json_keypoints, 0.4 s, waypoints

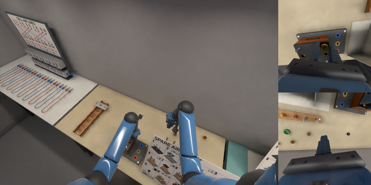R 478 -238 1018, 10 19 -98, 26 94 21, 0. L 469 -7 934, 0 0 -100, -79 -61 0, 34. Base. Camera 109 -9 1765, 67 -7 -74, -11 -99 0
{"right": {"points": [466.0, -260.2, 1134.9, 475.8, -247.4, 1015.5, 480.9, -228.6, 1019.7]}, "left": {"points": [469.0, -6.5, 1054.3, 447.4, -23.0, 934.4, 489.6, 9.9, 934.2]}, "base": [0.0, 0.0, 0.000]}

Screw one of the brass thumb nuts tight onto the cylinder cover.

{"right": {"points": [466.0, -260.2, 1134.9, 475.8, -247.5, 1015.5, 480.9, -228.5, 1019.7]}, "left": {"points": [469.4, -6.4, 1053.6, 454.4, -15.3, 933.7, 483.2, 2.5, 933.5]}, "base": [0.0, -0.1, 0.000]}
